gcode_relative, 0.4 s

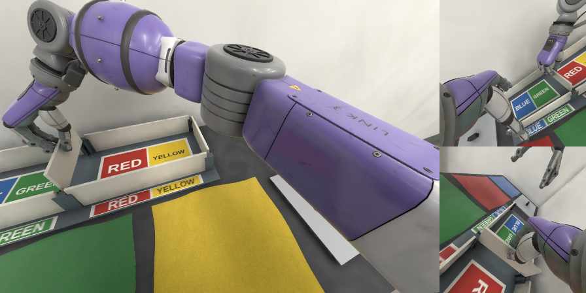R 574 196 103, 4 4 -100, -13 99 3, 0, tips 14 38 124, 19 54 126, 4 53 125, -13 52 121. L 470 360 228, 0 0 -100, -100 0 0, 96, tips 15 12 123, 21 -106 124, 4 -106 125, -12 -107 122. Base. Head -20 41. Camera 211 -29 338, 71 -26 -66, -34 -94 0

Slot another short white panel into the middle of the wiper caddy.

T1 G91 G1 X2.1 Y0.3 Z-4.1 A0.3 B1.2 C-0.1 S0.5
